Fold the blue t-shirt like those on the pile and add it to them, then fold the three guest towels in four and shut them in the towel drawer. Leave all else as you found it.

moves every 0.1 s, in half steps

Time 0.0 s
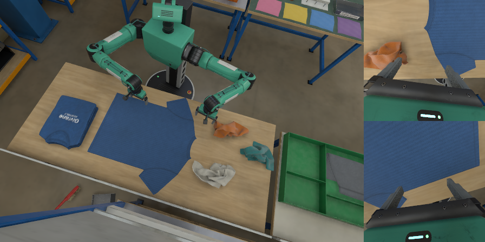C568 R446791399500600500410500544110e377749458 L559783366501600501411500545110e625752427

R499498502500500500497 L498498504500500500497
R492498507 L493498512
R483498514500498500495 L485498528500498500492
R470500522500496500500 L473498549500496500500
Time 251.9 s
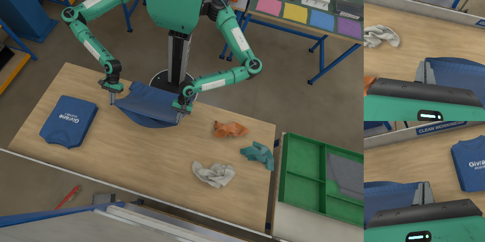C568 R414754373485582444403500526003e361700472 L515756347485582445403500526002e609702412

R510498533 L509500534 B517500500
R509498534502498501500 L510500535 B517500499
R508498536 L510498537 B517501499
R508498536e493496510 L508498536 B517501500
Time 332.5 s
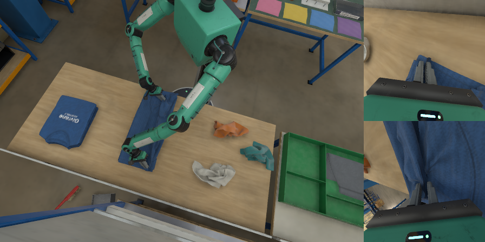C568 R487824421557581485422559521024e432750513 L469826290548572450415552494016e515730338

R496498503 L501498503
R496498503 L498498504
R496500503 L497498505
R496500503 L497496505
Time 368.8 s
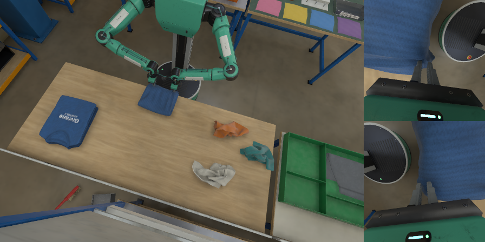C568 R466828458500600501475501403014e384751493 L509829446500600501525499597013e597743436

R514500546489500503500 L512500545487500502500
R512494545485500503500 L512494545486500504500
R509488541482500504508 L511488542484500505508
R506480540478500506500 L514480537478500504500
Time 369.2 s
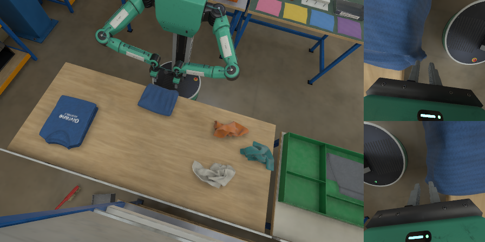C568 R468827466498600490475490404022e382753496 L512827455497600491525510596022e599745437

R505474537475500509506 L514474533472500505505
R502470530476500507500 L515470526474500506500
R498468524478500506500 L515468519478500506503
R495472518484500505500 L513474514484500505500
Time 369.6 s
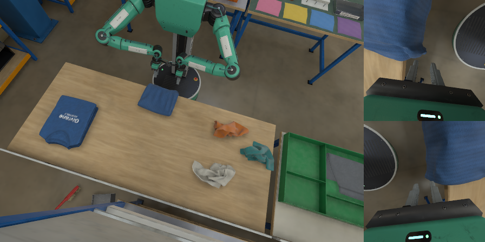C568 R468820473492595471476470408028e382753496 L515820461492595471524530592030e601745438

R496478512487500502500 L509480509487500502500
R496488507 L504488505493500501500
R498496504499500502503
hold
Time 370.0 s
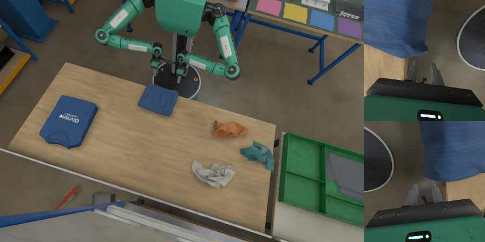C568 R467818474491594467476466409031e381753497 L516818461491594467523534591030e601745438

hold
hold
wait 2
B492501499
B478502499
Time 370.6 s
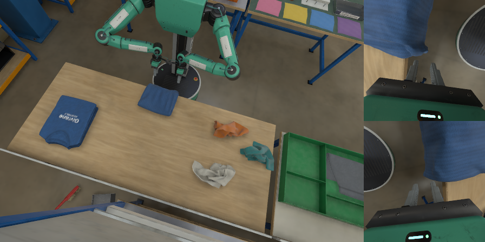C568 R467818474491594467476466409031e382753498 L516819461491594467523534591030e601745439

B465502498
R505494512497500501500 B460503497
B464503497
B477502498
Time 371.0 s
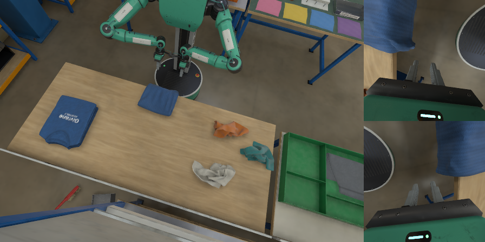C568 R472817490491594467475465409031e386753514 L520818476491594467524535591030e605746453

R497504489
hold
hold
hold
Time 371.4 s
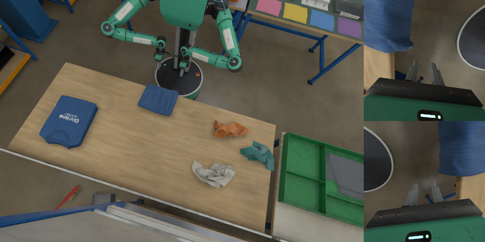C568 R472818491491594467475466409031e387753516 L521819478491594467524534591030e606745455

hold
hold
hold
hold
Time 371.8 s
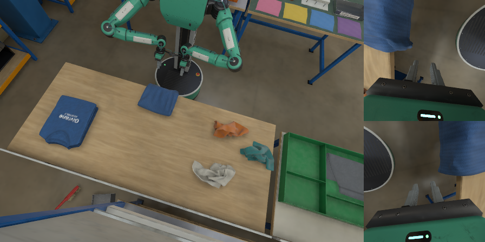C568 R473818492491594467475466409031e387753516 L521818479491594467524534591030e606745455

R493508510500494500503 L510506503500506500504
R485516519498488499509 L522516510500512500510
R476526528499480497500 L531526514501518503500
R469532533499476497508 L540532515501524503508
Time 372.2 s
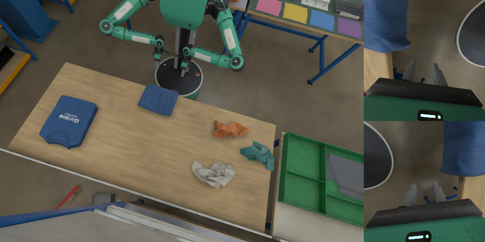C568 R470821495495594466483466408040e383753521 L525822480488594468531534589040e611746457

R463538539499472497500 L547538514501528503500
R462542541500470496507 L549542515501530503507
R461544543500468496500 L550544516501532503500
R459544542499468497508 L550542518502530501508
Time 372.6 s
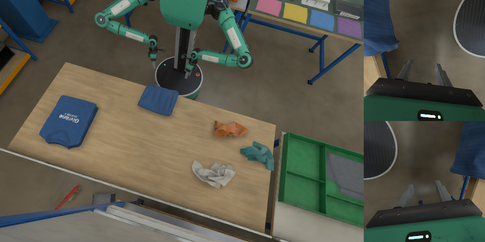C568 R461830503505594466503466406055e372750535 L535831483479594473550534580055e625745463

R459542542499470497500 L550542518502530501500e565498540
R459542542500470496508 L550542516503530504507e567500548
R461544543500468496500 L552544517503530504500e569502553
R462542541499470497506e475488566 L550542516501530503507e559502550
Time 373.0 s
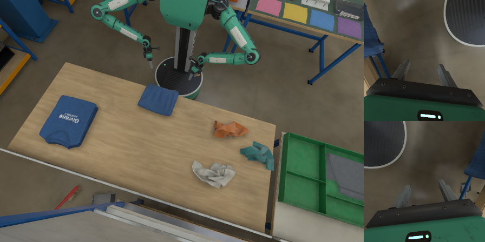C568 R453840512515593468524465410071e365746549 L546841487472594480566534567070e640745473

R464540537499472497500e480492562 L547538514501528503500e551502548
R465536536500474496503e484490550 L543534514501526503503e540496540
R471528528499478497500e489490537 L535530510502522501500e525494525
R480520521499484497500e495496527 L525522509500516500500e517498518
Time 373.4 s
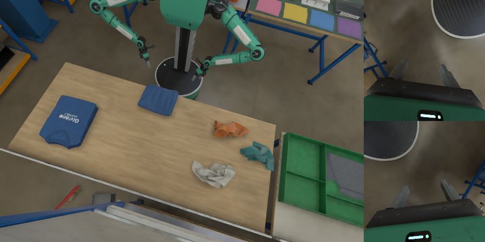C568 R445848519523593471541464416080e361744561 L555848490467593486577535553080e649744482

R490512510e497500514 L513510505
R497502505
hold
hold
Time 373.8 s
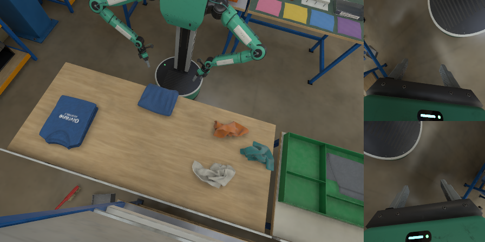C568 R444850521525593472543463417080e361744563 L557850490466593487579535550080e650745483

hold
L496500503501502503500
L486500501501506507500
L472502501500510513500e498512504
L456502501498516520500e501524512
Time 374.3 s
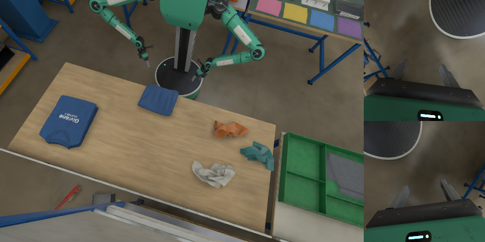C568 R444849521525593472543464417080e361744563 L554850490461591489579540547080e650746484

L447500501497520526500e500528513
L439496499495524534500e500528513
L433490498492528541500e501532519
L430484494487528545500e502540526
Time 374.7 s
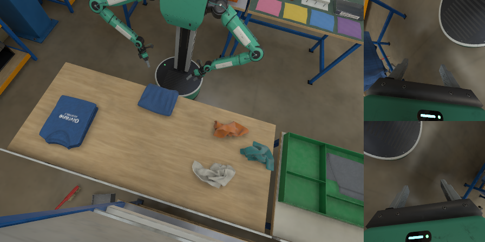C568 R444849521525593472543464417080e361744563 L540850490439579495574559531080e650752487

L434476492482528550500e502544530
L442470489479526552500
L455462487474522552500
L469458486470518552500e507542542
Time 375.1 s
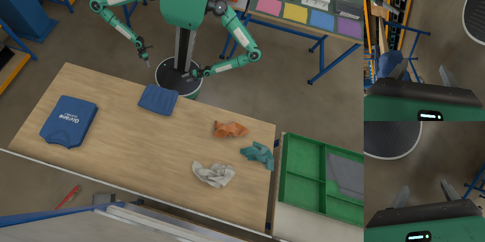C568 R444850521525593472543464417080e361744563 L528844487414550499550586508080e650761494

L485458485466514550500
L498456483464510549500
L510458485466506545500
L521464486467502539500
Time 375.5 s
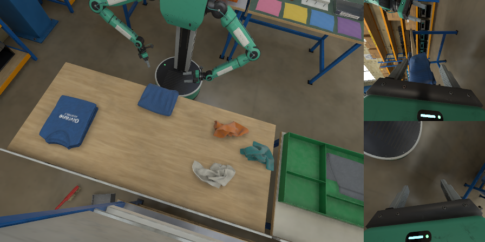C568 R444849521525593472543464417080e361744563 L527835484401517498517597481080e652769503

L526468489470500534500
L527474492473498529500e503520533
L523480494479498523500e502518530
L519486499485498515500
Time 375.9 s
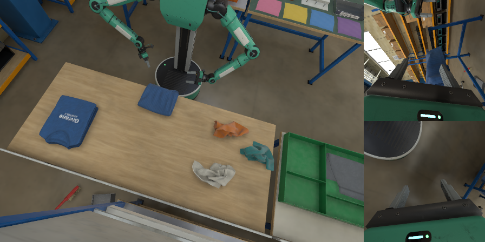C568 R444849521525593472543464417080e361744563 L532829481400495496496592462080e653772510

L513490500491498509500
R500500500
hold
hold
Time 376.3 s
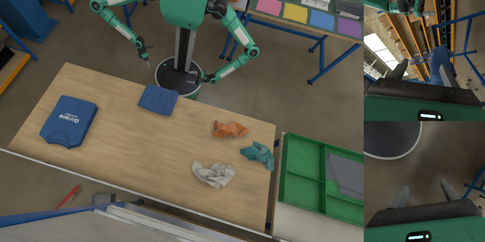C568 R444850521525593472543464417080e361744563 L534828481401491496493591458080e653773511

hold
R502498501
R507500499498496499500
R518500492495492493500e502508501
R529502484491488486500e503516506
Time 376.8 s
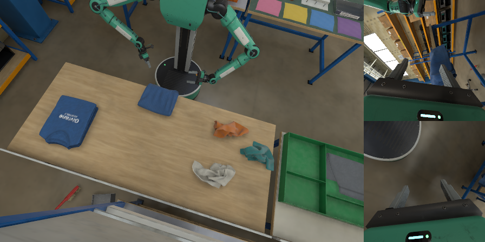C568 R447850519529591471545460420080e361745563 L534828481401491496493591458080e653773511

R539502478487484482500e504522509
R547498473481478476500e506526510
R552494467474474472500e507530513
R554488463469474469500e509534516
